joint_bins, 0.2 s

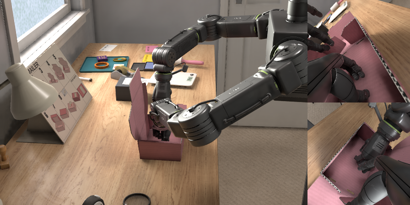R joints 79 33 -93 96 85 -70 -25, 478 -88 860, -1 -41 -91, 3 91 -41, 81, tips 12 -10 103, 19 86 105, 5 89 105, -8 35 53, -18 33 49. L joints 62 32 -91 93 75 -45 -18, 466 24 765, -2 8 -100, -22 97 8, 25, tips 12 -19 104, 21 -54 104, 5 -59 104, -8 -34 56, -18 -33 50. Torso joints 699. Base. Camera 227 1391 1590, 18 -89 -43, -98 -19 -2

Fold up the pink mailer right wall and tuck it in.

128 128 128 128 128 128 128 254 128 128 128 128 128 128 128 128 128 128 128 129 128 128 128 128 128 128 128 128 128 128 74 128 128 128 128 128 128 128 128 128 128 128 128 128 128 128 128 128 128 128
